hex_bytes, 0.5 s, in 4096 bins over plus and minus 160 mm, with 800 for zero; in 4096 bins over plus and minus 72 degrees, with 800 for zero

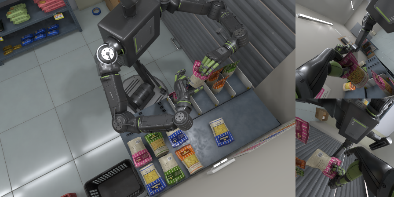R 165 846 442, 70 19 69, -70 0 71, 95, tips 15 -8 124, 24 102 125, 7 102 126, -10 40 66, -21 39 59. L 225 870 504, -47 75 -47, 66 65 38, 0, tips 18 -38 125, 21 -54 125, 4 -53 124, -13 -86 121, -28 -88 109. Base. Camera 1170, -4 92 39, 100 4 0

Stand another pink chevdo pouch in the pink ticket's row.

60B52E6ADA7B9958D900E8008008008008008008008008008008008008008008008007FD803800800800FFF800800800800800800800800800800800800800800800800800800
